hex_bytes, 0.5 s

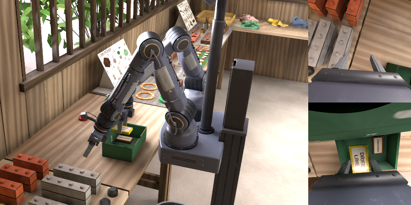R -104 900 1623, -10 99 4, 30 -1 95, 54. L -232 892 1402, -43 90 5, 11 0 99, 66. Base. Camera 1030, 2 42 91, 100 -6 0

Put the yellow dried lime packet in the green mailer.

7DD7549507F38147BF8E0800800800800800800660800800800
